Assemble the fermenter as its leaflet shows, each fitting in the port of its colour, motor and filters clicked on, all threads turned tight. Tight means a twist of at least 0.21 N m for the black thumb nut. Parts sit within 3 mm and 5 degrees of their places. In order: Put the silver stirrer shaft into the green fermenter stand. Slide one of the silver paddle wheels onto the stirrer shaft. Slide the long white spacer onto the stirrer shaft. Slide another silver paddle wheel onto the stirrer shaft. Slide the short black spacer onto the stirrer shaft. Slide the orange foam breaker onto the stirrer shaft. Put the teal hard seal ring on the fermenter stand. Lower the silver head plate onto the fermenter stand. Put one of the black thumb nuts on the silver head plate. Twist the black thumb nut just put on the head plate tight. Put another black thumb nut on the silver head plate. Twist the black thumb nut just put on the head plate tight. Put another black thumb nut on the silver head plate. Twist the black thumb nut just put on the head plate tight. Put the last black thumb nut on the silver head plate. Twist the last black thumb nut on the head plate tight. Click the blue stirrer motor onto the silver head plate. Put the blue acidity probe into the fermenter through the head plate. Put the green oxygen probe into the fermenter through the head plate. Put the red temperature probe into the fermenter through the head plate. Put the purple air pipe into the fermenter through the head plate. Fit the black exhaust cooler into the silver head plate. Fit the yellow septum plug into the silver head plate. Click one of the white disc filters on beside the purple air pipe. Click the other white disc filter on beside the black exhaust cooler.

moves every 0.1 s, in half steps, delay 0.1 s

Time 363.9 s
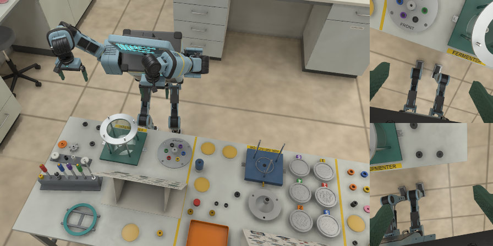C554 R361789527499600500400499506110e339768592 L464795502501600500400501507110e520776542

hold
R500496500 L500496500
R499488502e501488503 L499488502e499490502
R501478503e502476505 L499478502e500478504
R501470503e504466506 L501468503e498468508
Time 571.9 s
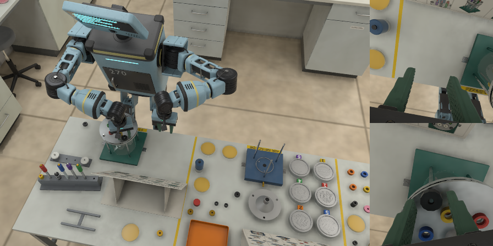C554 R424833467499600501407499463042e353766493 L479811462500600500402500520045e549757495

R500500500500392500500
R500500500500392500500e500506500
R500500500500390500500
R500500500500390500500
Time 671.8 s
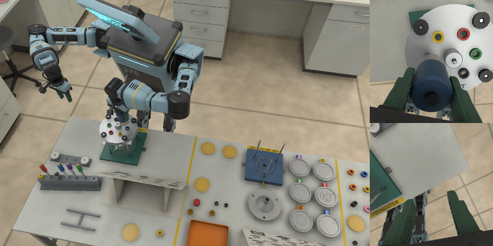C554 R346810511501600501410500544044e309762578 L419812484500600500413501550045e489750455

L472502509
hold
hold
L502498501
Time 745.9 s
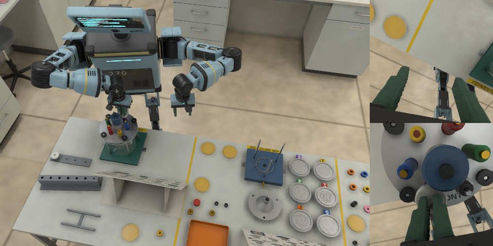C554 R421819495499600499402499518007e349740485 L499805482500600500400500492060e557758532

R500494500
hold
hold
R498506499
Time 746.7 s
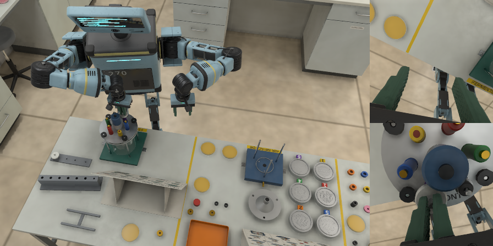C554 R421819495499600499402499518007e349740485 L499804482500600500400500492060e557758532

hold
hold
R500504500499500502500
hold
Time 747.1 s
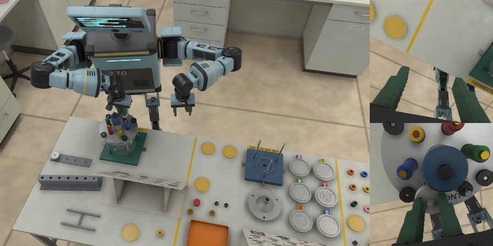C554 R421819495499600499402499518020e349740485 L499804482500600500400500492060e557758532

hold
R500474500501500498500
R493446497502500496508
R463438489
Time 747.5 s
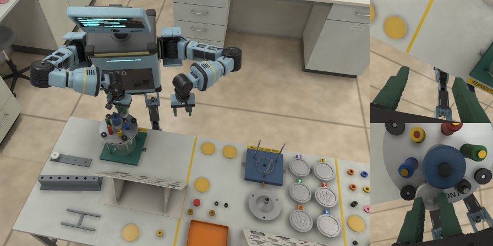C554 R421815495500600499402500518020e349739485 L499804482500600500400500492060e557758532

R430450480502498501500
R406474473502496501500e401500531
R397502469500496500500e396518533
R401530471500496500500e404534530
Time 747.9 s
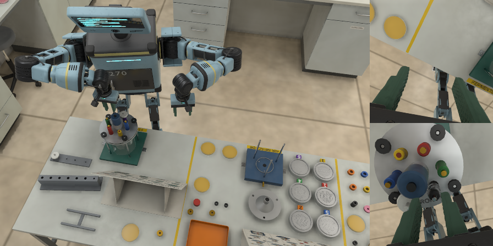C554 R402807489500600500401500516028e326738493 L499804482500600500400500492060e557758532

R409552472e421542527
R413568474499498502500
R416568476499496502500
R414568475
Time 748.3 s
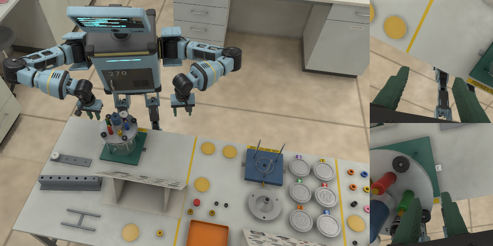C554 R383820484500600500401500513028e309749499 L499804482500600500400500492060e557758532

R414568475499498502500
R414570475499496502500e443544541
R414570475e452542541
R416568476500498500500e455538543
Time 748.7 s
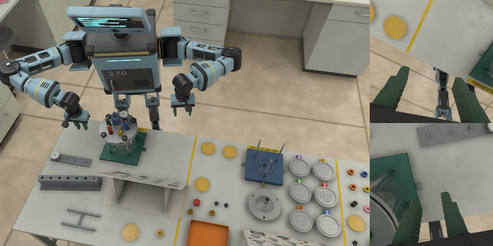C554 R364835478500600500401500511028e296759508 L499804482500600500400500492060e557758532

R416568476500498500500e463536540
R416566476497496501500e464544543
R414568475e467546542
R414568475500498500500
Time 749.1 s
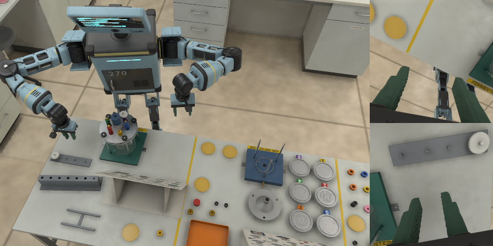C554 R346850473500600500400500509028e288769517 L499804482500600500400500492060e557758532

R414568475500496500500
R418566477
R424562479499498502500e493530514
R438548482499498502500e496522509
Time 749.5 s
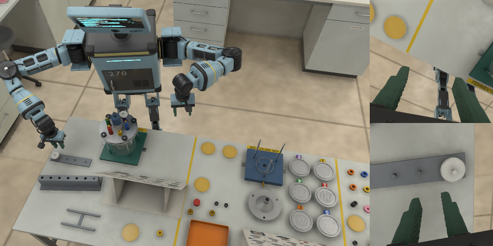C554 R328865468500600500400500506028e286775522 L499804482500600500400500492060e557758532

R457534488
R477518493
hold
R500500500
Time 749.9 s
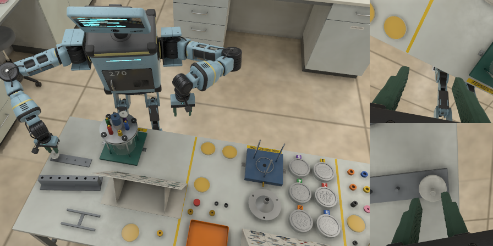C554 R322869466500600500400500506028e285776522 L499804482500600500400500492060e557758532

hold
R500504500
R497516496
R494528495
R495532496
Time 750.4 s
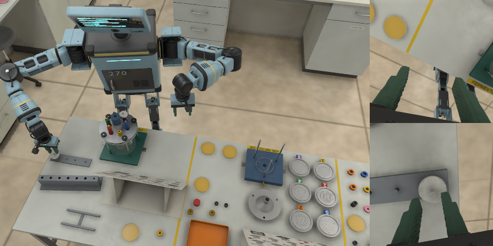C554 R321872466500600500400500506028e286778521 L499804482500600500400500492060e557758532

R498528499
R500516500
hold
hold
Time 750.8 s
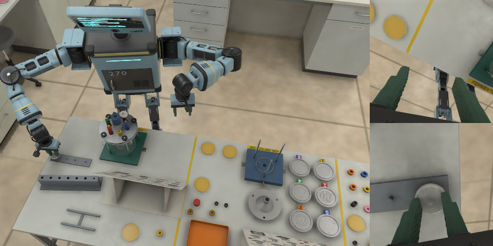C554 R321877465500600500400500506028e287779520 L499804482500600500400500492060e557758532

R500500500500500500472
hold
hold
hold
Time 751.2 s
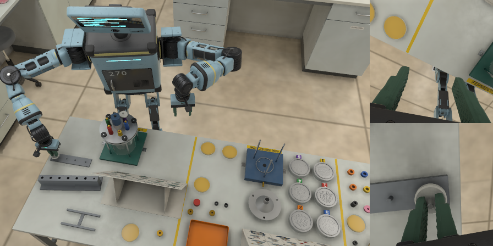C554 R321876465500600500400500506007e287779520 L499804482500600500400500492060e557758532

hold
hold
R498472499
R503442499500498500500
R520424505500494500500
